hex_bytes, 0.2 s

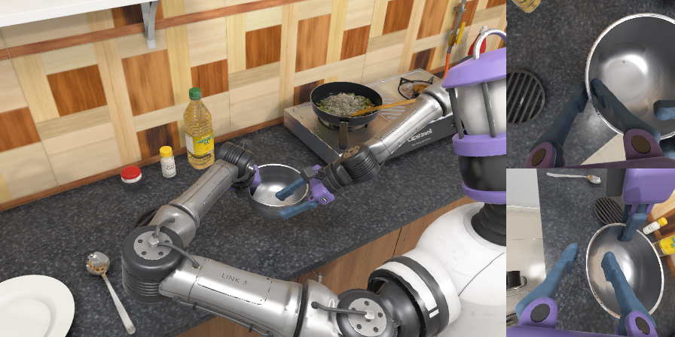R 76 743 781, -78 62 2, -11 -17 98, 40. L -20 759 847, 10 86 50, 99 -14 5, 3. Camera 1770, 0 63 78, 100 0 0

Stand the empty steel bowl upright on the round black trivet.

8E68526668008008008518057C47F68068087E4FFF
